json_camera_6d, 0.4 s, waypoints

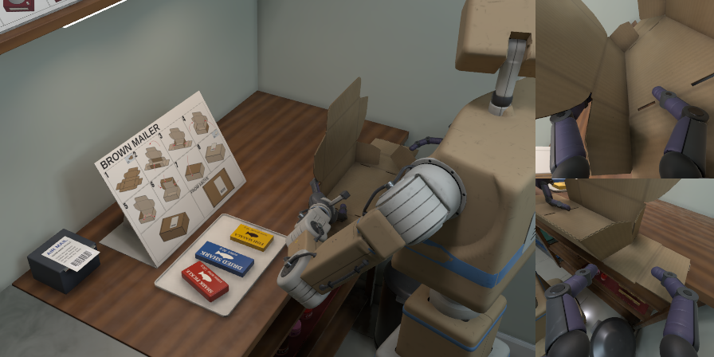R 455 -63 1834, -92 33 22, -6 -67 74, 80, tips 0 -49 146, 0 48 147. L 177 42 1677, 29 -32 90, 65 76 6, 80, tips 0 49 144, 0 -48 146. Base. Camera 1058, 0 -81 -58
{"right": {"position": [0.455, -0.063, 1.834], "rotation": [-0.391, -0.666, -0.635, -0.060, -0.670, 0.740], "gripper": 0.080, "thumb": [0.000, -0.049, 0.146], "index": [0.000, 0.048, 0.147]}, "left": {"position": [0.177, 0.042, 1.677], "rotation": [0.706, -0.565, -0.428, 0.646, 0.761, 0.061], "gripper": 0.080, "thumb": [0.000, 0.049, 0.144], "index": [0.000, -0.048, 0.146]}, "base": [0.000, 0.000, 0.000]}

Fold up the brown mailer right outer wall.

{"right": {"position": [0.473, -0.018, 1.817], "rotation": [-0.250, -0.707, -0.662, -0.089, -0.664, 0.742], "gripper": 0.080, "thumb": [0.000, -0.048, 0.146], "index": [0.000, 0.048, 0.147]}, "left": {"position": [0.178, 0.055, 1.682], "rotation": [0.727, -0.549, -0.412, 0.625, 0.778, 0.064], "gripper": 0.101, "thumb": [0.000, 0.071, 0.140], "index": [0.000, -0.046, 0.146]}, "base": [0.000, 0.000, 0.000]}
